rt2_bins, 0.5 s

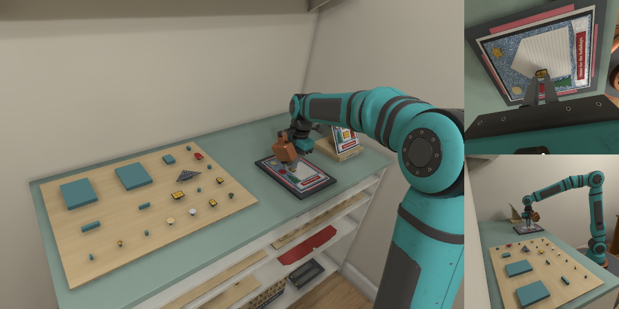R 473 -506 826, 0 0 -100, -92 39 0, 12. Camera 247 365 1417, 40 -73 -55, -85 -52 8

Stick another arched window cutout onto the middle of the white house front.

0 156 199 135 128 128 128 167
